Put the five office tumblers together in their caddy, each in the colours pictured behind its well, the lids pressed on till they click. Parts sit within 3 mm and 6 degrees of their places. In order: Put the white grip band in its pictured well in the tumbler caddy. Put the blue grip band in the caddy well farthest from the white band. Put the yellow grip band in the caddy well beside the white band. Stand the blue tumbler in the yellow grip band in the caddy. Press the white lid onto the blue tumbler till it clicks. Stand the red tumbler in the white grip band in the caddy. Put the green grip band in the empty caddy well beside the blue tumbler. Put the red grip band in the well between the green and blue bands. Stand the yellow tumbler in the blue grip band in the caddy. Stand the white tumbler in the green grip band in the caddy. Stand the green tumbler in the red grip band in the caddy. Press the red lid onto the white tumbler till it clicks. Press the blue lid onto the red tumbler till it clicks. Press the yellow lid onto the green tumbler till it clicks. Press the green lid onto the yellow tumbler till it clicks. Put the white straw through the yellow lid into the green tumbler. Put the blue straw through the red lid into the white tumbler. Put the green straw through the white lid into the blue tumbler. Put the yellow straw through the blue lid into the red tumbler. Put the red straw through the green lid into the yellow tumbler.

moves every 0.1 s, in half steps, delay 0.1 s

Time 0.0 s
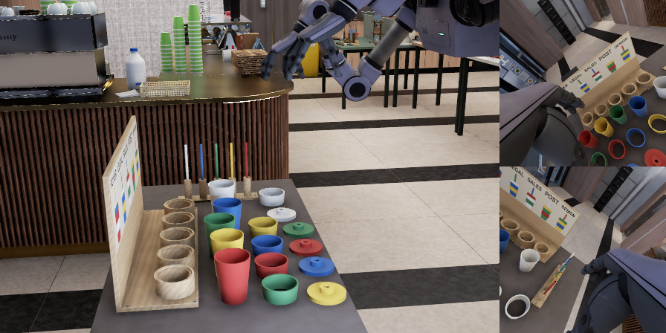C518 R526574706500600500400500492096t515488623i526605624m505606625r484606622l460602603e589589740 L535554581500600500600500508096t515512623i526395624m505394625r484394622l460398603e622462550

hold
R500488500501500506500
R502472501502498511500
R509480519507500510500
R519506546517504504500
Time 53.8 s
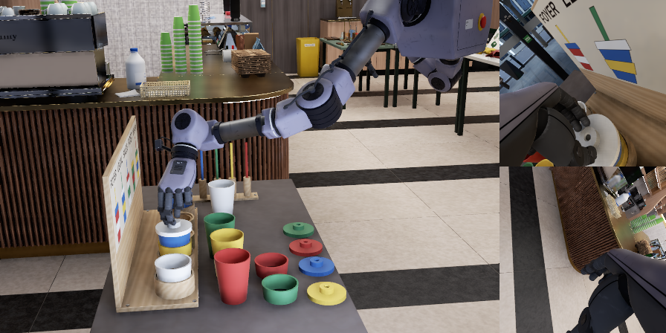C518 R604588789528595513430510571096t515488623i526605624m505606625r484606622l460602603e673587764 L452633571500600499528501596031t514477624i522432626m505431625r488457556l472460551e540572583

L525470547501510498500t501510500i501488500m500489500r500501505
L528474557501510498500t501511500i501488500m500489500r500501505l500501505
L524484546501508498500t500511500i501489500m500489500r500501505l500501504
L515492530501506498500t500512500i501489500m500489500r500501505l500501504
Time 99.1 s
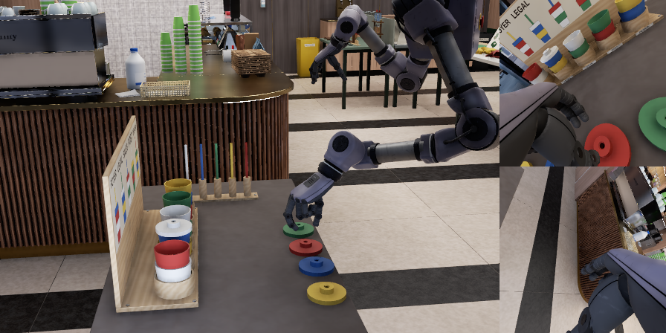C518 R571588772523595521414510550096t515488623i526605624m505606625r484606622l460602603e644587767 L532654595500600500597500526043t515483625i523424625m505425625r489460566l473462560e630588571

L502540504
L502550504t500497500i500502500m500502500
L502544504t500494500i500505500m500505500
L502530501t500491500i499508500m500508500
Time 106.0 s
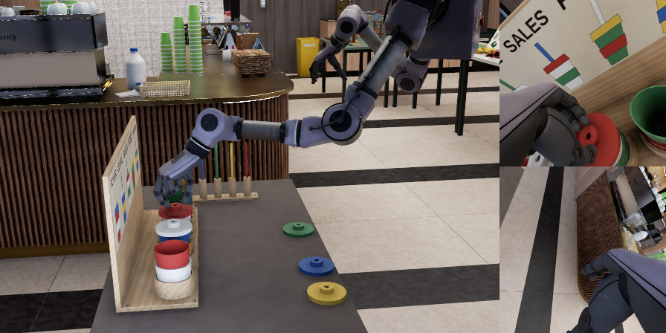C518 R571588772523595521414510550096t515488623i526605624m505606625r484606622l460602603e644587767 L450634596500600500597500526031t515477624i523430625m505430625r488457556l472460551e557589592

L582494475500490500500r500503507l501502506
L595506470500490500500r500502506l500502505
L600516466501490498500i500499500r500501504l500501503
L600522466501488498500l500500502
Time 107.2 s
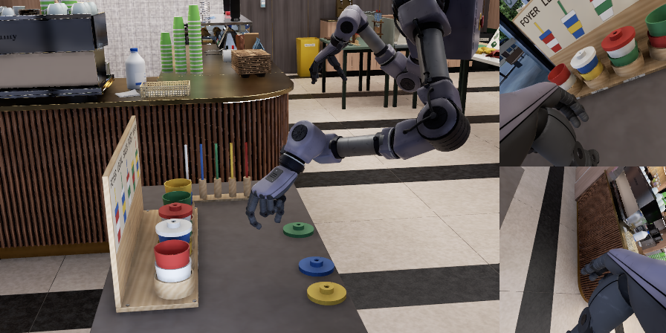C518 R571588772523595520414511550096t515488623i526605624m505606625r484606622l460602603e644587767 L513645576499600500588501548042t515482624i523424625m505424625r489460566l473462559e609577550

L596532472501488498500
L587532474501490498500
L567526479500492500500
L544516487
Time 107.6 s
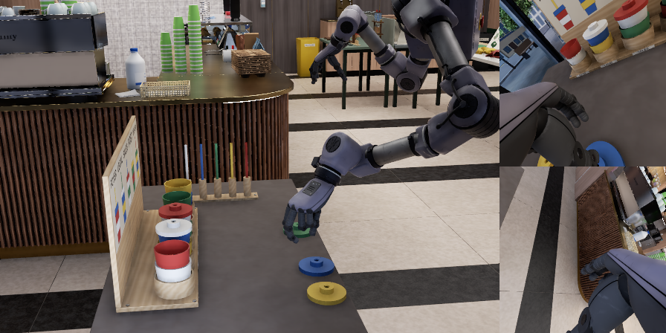C518 R571588772523595520414511550096t515488623i526605624m505606625r484606622l460602603e644587767 L533651570500600500583500556042t515482624i523424625m505424625r489460566l473462559e622571548

L519508494498498499500
hold
hold
hold
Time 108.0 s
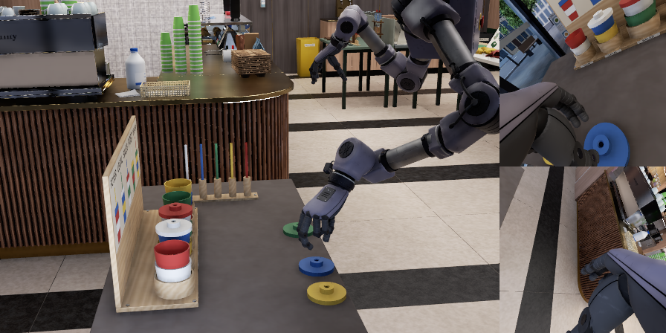C518 R571588772523595521414510550096t515488623i526605624m505606625r484606622l460602603e644587767 L537653569500600500582501557042t515482624i523424625m505424625r489460566l473462559e624571548

L500510500
L500524500
L499542502
L499552502t500498500i500501500m500501500
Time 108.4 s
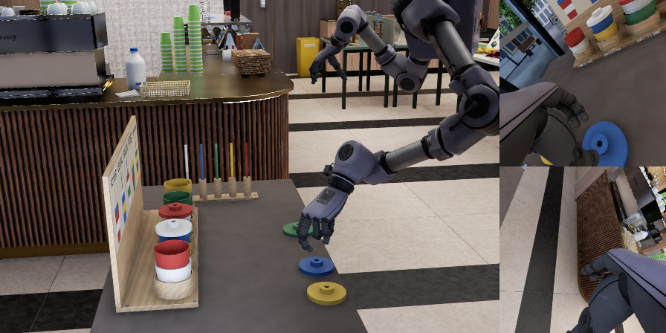C518 R571588772523595521414510550096t515488623i526605624m505606625r484606622l460602603e644587767 L537657569500600499582500557042t515482624i523424625m505424625r489460566l473462559e625575553

L499546502t500494500i500505500m500505500
L500530500t500491500i499508500m500508500
L501514498t500490500i499510500m500510500
Lt500491500i499510500m500510500
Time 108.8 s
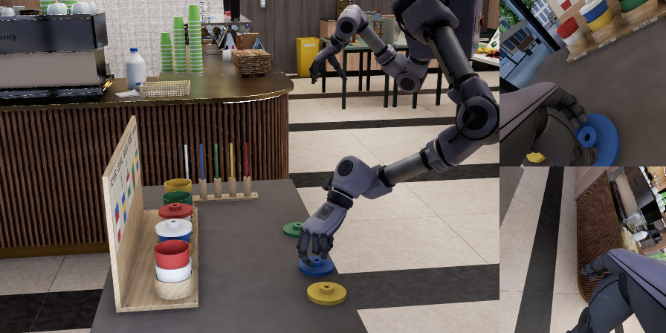C518 R571588772523595521414510550096t515488623i526605624m505606625r484606622l460602603e644587767 L537665569500600499582500557029t515475625i523430625m505430625r489460566l473462559e626580558

Lt501497499i500501500m500501500r500500499
Lt501490497i500501499m500502498r500500497l500500498
L500500500t502485495i500503498m500504497
L495488497t501487496i500505498r500500497l500500497
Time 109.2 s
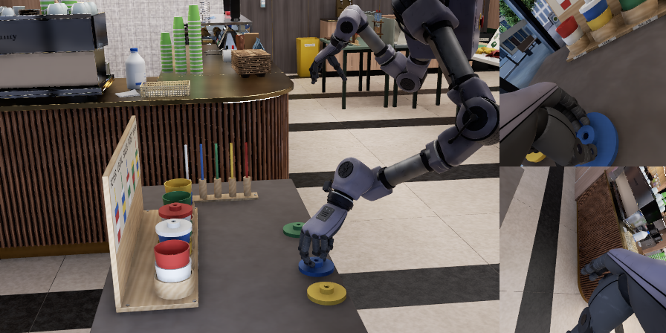C518 R571588772523595521414510550096t515488623i526605624m505606625r484606622l460602603e644587767 L537665569500600499582500557026t515473624i522432625m505432625r489460564l473462558e626580558

L487472494t501487496i499508498m500509497r500500497
L466458483t500488497r500500497l500500498
L445450473501500498500r500500497l500500498
L432442468t501487497r500499497l500500498
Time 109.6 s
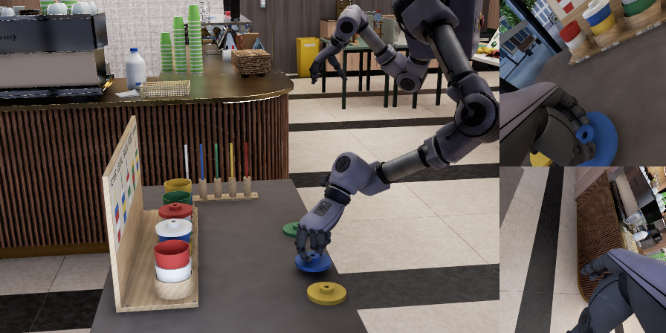C518 R571588772523595521414511550096t515488623i526605624m505606625r484606622l460602603e644587767 L532659567500600500582500557024t515472624i522433625m505432625r489460560l473462556e618574549

L427440468
L424438473i500506499m500507498r500499498l500499498
L420438478
L418438484
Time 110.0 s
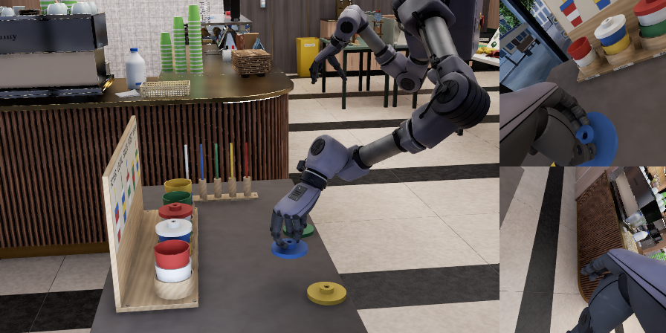C518 R571588772523595521414510550096t515488623i526605624m505606625r484606622l460602603e644587767 L515645560500600500582500557025t515473624i522433625m505432625r488459557l473462553e597558537

L421442490r500499499l500499498
L419442494
L417442495
L415446496499500502500
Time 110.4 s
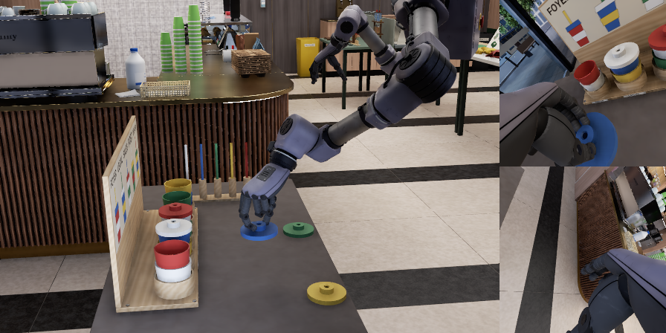C518 R571588772523595521414510550096t515488623i526605624m505606625r484606622l460602603e644587767 L497632558501600500582499557025t515472624i522433625m505432625r488458556l472461551e580546535

L413452495
L409466487
L407480475
L408500467
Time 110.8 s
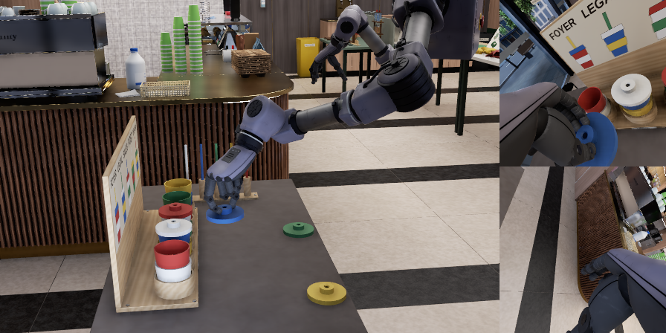C518 R571588772523595521414510550096t515488623i526605624m505606625r484606622l460602603e644587767 L477623555500600500582500557024t515472624i522433625m505432625r488458556l472461551e574562545

L411516459
L421530456
L431538456
L451534465
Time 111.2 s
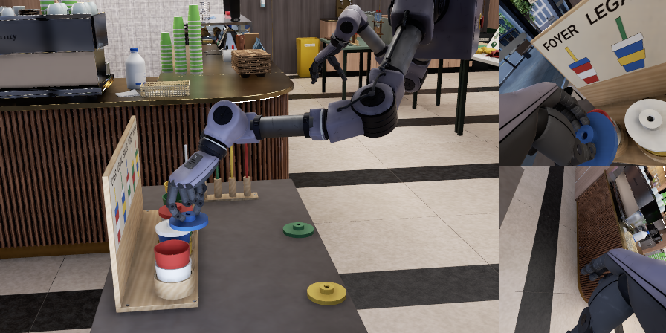C518 R571588772523595521414510550096t515488623i526605624m505606625r484606622l460602603e644587767 L459627546501600501582499557024t515472624i522433625m505432625r488458556l472461551e560574563

L471522479
L488514489
L498506496
hold
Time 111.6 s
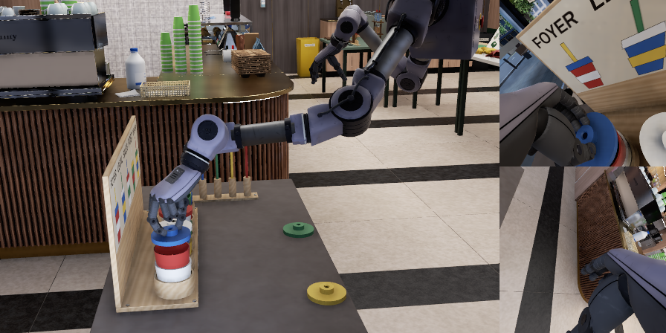C518 R571588772523595521414510550096t515488623i526605624m505606625r484606622l460602603e644587767 L453631542500600500582500557024t515472624i522433625m505432625r488458556l472461551e555574568

hold
L497508498502500497500
L495514497506500492500
L492516497504500491500
